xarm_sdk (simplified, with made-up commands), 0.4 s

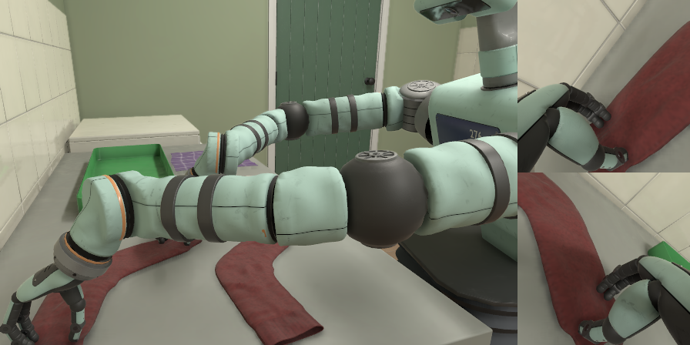R 673 -66 13, 2 0 -100, 95 -30 1, 38, tips 13 14 104, 18 65 105, 3 64 105. L 788 203 13, 2 0 -100, -100 -9 -1, 37, tips 12 -15 104, 18 -64 105, 4 -64 105. Base. Camera 554 628 346, -7 -96 -28, -100 7 0
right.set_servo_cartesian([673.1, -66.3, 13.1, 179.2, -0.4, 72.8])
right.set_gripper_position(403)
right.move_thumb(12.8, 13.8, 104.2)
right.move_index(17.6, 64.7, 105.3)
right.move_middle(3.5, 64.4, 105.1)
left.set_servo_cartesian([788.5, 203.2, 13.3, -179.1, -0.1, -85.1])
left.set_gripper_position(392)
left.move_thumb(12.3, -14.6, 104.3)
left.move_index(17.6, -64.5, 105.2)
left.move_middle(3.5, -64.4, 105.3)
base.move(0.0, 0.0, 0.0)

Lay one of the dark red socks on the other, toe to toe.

right.set_servo_cartesian([673.7, -66.3, 9.4, 179.3, -0.3, 72.7])
right.set_gripper_position(264)
right.move_thumb(12.7, 19.4, 104.2)
right.move_index(17.6, 56.7, 105.3)
right.move_middle(3.5, 57.6, 105.0)
left.set_servo_cartesian([789.5, 203.7, 9.1, -179.1, -0.1, -85.1])
left.set_gripper_position(260)
left.move_thumb(13.2, -19.5, 104.4)
left.move_index(17.6, -56.4, 105.2)
left.move_middle(3.6, -56.0, 105.2)
base.move(-0.1, 0.0, 0.0)
